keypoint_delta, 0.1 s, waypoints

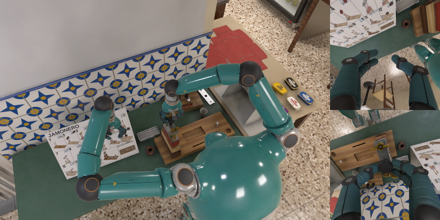R 22 1018 658, -1 100 0, -98 -1 -19, 29, tips 0 -23 145, 12 23 147, -12 22 146. L -239 993 553, 0 100 0, 100 0 -7, 30, tips 0 24 145, 12 -23 147, -12 -23 147. Base. Camera 1336, -1 82 57, 100 1 0

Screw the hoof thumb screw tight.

R500498499506501500494500501t500497500i500504500m500504500 L500500499496500502505500501t500500500i500500500m500501500 B500500500
